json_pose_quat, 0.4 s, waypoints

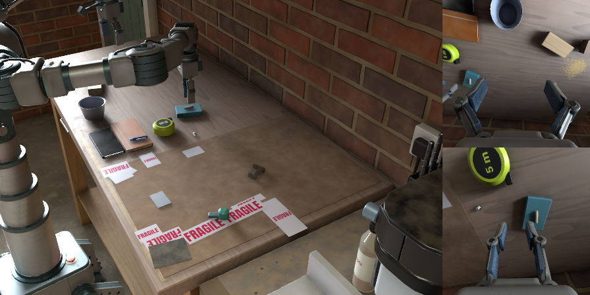R 574 -194 994, 0 0 -100, 29 96 0, 34. L 447 72 1137, 0 0 -100, 0 100 0, 96. Base. Camera -183 -1422 1760, 48 67 -56, 81 -59 -1
{"right": {"position": [0.574, -0.194, 0.994], "rotation": [0.001, 0.147, 0.989, 0.001], "gripper": 0.034}, "left": {"position": [0.447, 0.072, 1.137], "rotation": [0.001, 0.000, -1.000, 0.000], "gripper": 0.096}, "base": [0.000, 0.000, 0.000]}

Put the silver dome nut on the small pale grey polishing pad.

{"right": {"position": [0.539, -0.267, 0.980], "rotation": [-0.005, 0.191, 0.982, 0.002]}, "left": {"position": [0.447, 0.071, 1.137], "rotation": [0.001, 0.000, -1.000, -0.001]}}
